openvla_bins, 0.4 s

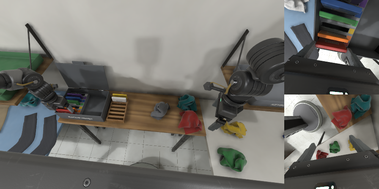R 302 89 519, 0 58 82, 44 -73 52, 110. L -488 96 766, 0 58 81, 100 8 -6, 99. Base. Head 6 54. Camera 776, 0 -58 -81

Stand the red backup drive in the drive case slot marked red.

128 128 128 128 128 128 255 128 128 128 128 128 128 255 128 128 128 128 128
